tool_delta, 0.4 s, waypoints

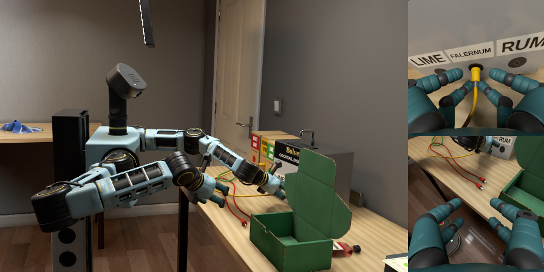R 43 392 1119, 43 57 70, 86 0 -52, 44, tips 19 -30 131, 19 30 131, -19 30 131, -19 -30 131. L 331 478 1463, 75 46 48, 42 23 -88, 34, tips 19 25 110, 19 -25 109, -19 -10 132, -19 10 132. Base. Camera 546, 1 18 98, 100 -4 0

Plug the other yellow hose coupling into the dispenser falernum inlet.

R501501502500500500501t500499500i500501501m500501501r500499501 L503493510485501472499t500500500i500500500m500516491r500485493
